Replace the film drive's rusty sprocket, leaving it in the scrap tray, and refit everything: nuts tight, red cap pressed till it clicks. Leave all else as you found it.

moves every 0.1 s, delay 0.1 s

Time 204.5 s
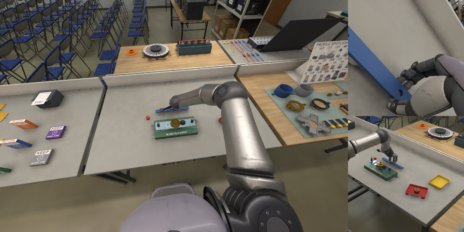C555 R495656376500600500485500599023t513521605i520555606m505557605r492534555e540563314 E492555

Rm500496500
Rm500496500
Rm500495500
Rt500506499i499499500m500500499
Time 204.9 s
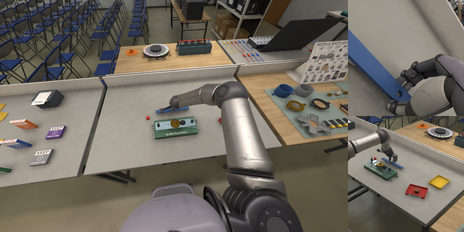C555 R495656376500600500485500599023t513519605i520554605m505554605r492534555e540563314 E492555

Rt501511498i499497500m500498499r500500498
Rt501516497i499494499m500496498
Rt501513497r500500497
Rt501513497i499492498m500493498
Rr500500498
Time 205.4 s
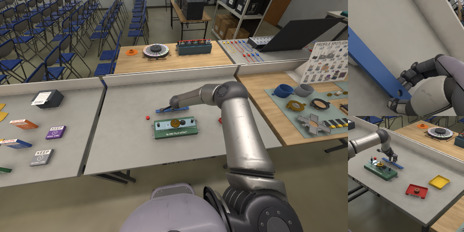C555 R495656376500600500485500599020t513522604i520554605m505554605r492534553e541563314 E492555

Rr500500498
Rm500493497r500500498
hold
Rr500500498
hold
R499493499
R499483499r500501498
R499469498
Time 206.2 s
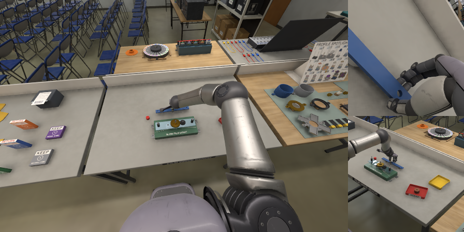C555 R495656376500600500485500599019t513521605i520553605m506553605r492534549e541563314 E492555

R500454495
R501446486e517461489
R503444474r500501499
R505453460
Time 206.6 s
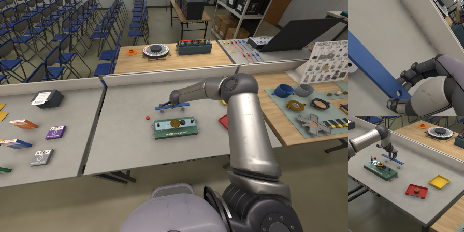C555 R495644375500600500485500599019t513521605i520553605m506553605r492535548e543554312 E492555

R507467448
R508481440500501500500
R509493436e525483484
R508502441e522493489
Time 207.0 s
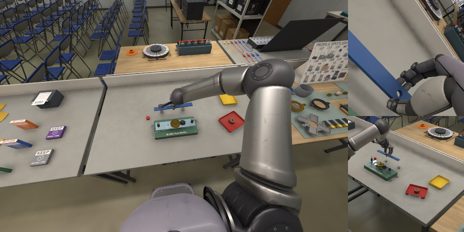C555 R497632361500600500485500599019t513521605i520553605m506553605r492536547e552542306 E492555

R506510451
R504511466
R502509480
R500504491
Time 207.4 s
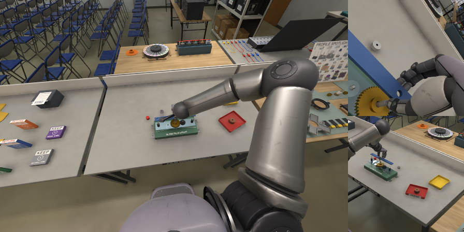C555 R500633344500600501485499599019t513521605i520553605m506553605r492536547e558540304 E492555

hold
hold
hold
R499500500499501501500
R500502500499501502500
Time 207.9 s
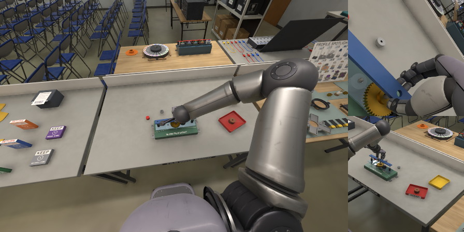C555 R500635342500600500486500599019t513521605i520553605m506553605r492536547e558541304 E492555

R500502500
R500503500
R499504500
R499506500
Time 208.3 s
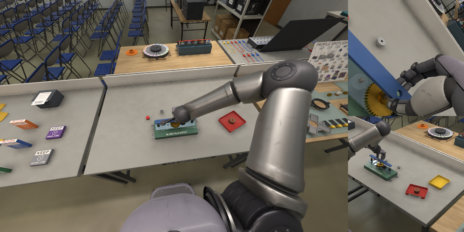C555 R500635342498600499486500599019t513521605i520553605m506553605r492536547e559541304 E492555

hold
hold
R499500499
hold
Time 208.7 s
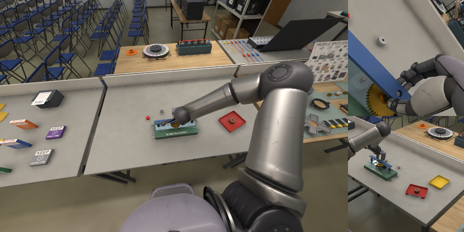C555 R500637342498600499486500599019t513521605i520553605m506553605r492536547e558543304 E492555

hold
R499507499
R499513499
R500513499
Rt500510497i500495498m499496498
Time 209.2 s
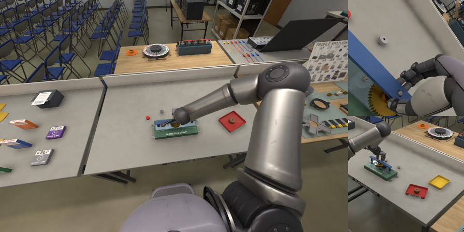C555 R500639342498600499486500599019t513521605i520553605m506553605r492536547e558544305 E492555

Rt500503499i500498499m500498499
R499500499t500499500i500501500m500501500
Rt500498500i499502500m500502500
Rt500497500i500504500m500504500
Rt500496500i500505500m500504500
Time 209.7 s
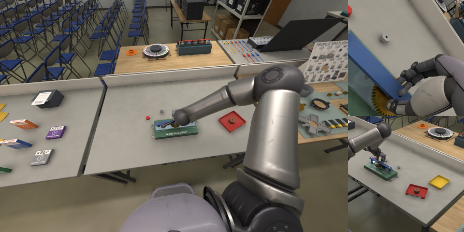C555 R500641342498600499486500599023t513519605i520555605m506555605r492536547e558545306 E492555

Ri500506500m500506500r500499504
Rt500499500m500504500r500498505
Rt500501500r500498507
hold
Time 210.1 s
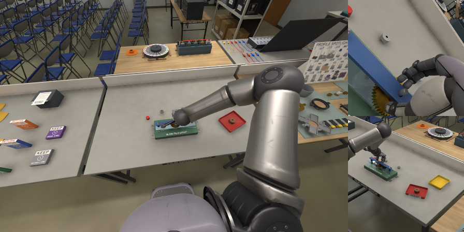C555 R500641342498600499486500599032t513516605i520561605m505560605r492535550e558545306 E492555

Rr500500504
hold
hold
R499491499t500497500i500503500m500504500
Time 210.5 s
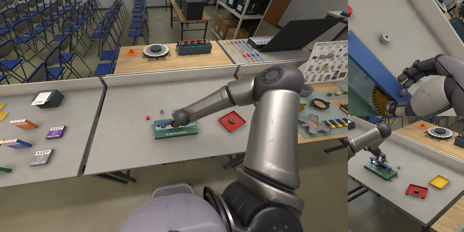C555 R500641342498600499486500599031t513517605i520561605m506561605r492534555e558545306 E492555

R500481500
R502465505501503500500m500503500e507478487
R505455514501505500500e507473483
R511458531500508500500e505478486
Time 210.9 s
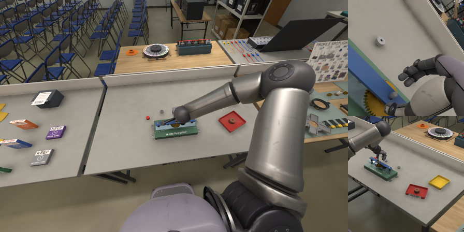C555 R501635343498600500488500599037t513515605i520564605m506565605r492534555e559542304 E492555

R517469548500509499500e501488492
R522482560500510499500
R524493566500510499500
R523510563500510499500
